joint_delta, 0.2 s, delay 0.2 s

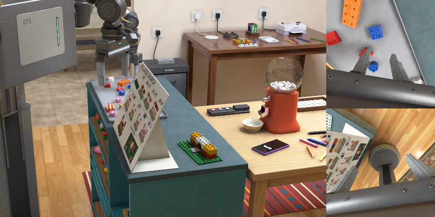R joints 141 -1 -131 108 -36 38 -161, 455 -38 363, 0 0 -100, 0 -100 0, 110. L joints 80 125 -119 85 -54 8 -35, -15 750 83, 0 0 -100, 100 6 0, 44. Torso joints 775. Base. Camera 1295 -1184 803, -47 81 -36, 86 51 2

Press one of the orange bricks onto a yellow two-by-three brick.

L507467391299567640327500 B500500500
